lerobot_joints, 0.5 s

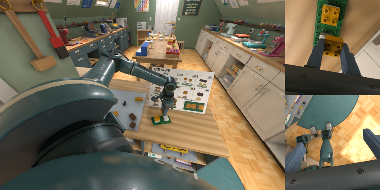R joints -24 133 30 118 -55 72 -137, 379 -264 315, 0 0 -100, 0 -100 0, 110. L joints 91 56 -113 102 86 -68 16, 444 283 85, 0 0 -100, 52 85 0, 30. Torso joints 455. Base. Head 50 41. Camera 83 64 571, 48 58 -66, 77 -64 0
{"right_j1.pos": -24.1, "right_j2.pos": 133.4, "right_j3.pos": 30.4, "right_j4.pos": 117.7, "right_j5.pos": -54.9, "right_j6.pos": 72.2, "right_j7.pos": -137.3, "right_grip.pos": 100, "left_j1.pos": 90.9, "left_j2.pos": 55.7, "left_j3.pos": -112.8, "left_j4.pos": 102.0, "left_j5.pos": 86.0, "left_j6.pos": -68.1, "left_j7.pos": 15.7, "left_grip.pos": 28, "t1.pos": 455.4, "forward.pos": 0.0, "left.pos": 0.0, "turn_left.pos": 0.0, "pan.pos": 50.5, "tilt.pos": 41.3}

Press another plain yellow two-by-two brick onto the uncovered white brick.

{"right_j1.pos": -24.1, "right_j2.pos": 133.3, "right_j3.pos": 30.4, "right_j4.pos": 117.8, "right_j5.pos": -54.9, "right_j6.pos": 72.1, "right_j7.pos": -137.3, "right_grip.pos": 100, "left_j1.pos": 86.8, "left_j2.pos": 50.1, "left_j3.pos": -112.4, "left_j4.pos": 97.8, "left_j5.pos": 84.3, "left_j6.pos": -65.2, "left_j7.pos": 19.1, "left_grip.pos": 0, "t1.pos": 455.8, "forward.pos": 0.1, "left.pos": 0.0, "turn_left.pos": 0.0, "pan.pos": 50.3, "tilt.pos": 41.3}
